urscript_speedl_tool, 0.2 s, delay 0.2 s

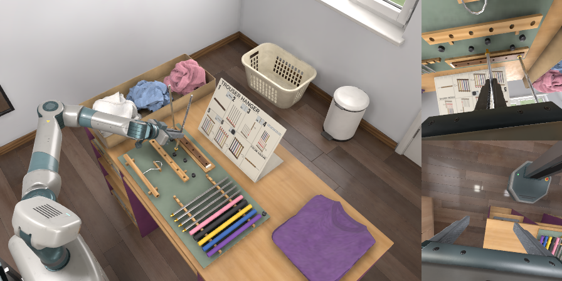R 119 1129 154, 0 100 0, -62 0 79, 128. L -140 1297 1083, 59 66 46, -62 1 79, 8. Base. Camera 1442, 0 78 63, 100 0 0

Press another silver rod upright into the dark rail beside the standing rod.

speedl(in_tool([0.000, 0.000, 0.000, 0.00, 0.00, 0.00]), a=5) # right
rq_move(0) # right
speedl(in_tool([-0.042, 0.114, 0.044, 0.00, -0.57, -0.01]), a=5) # left
rq_move(255) # left
set_base([0.000, 0.000, 0.00])
